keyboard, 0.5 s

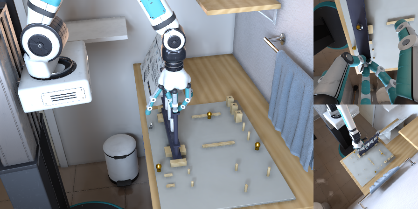R 27 644 948, 0 100 0, 56 0 -83, 10, tips 0 -12 146, 89 -29 145, 8 10 145, -8 11 146, -91 -30 144. Camera 1635, -3 55 83, 100 6 0

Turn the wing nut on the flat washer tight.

> f1 e56 x10 little 1 1 1
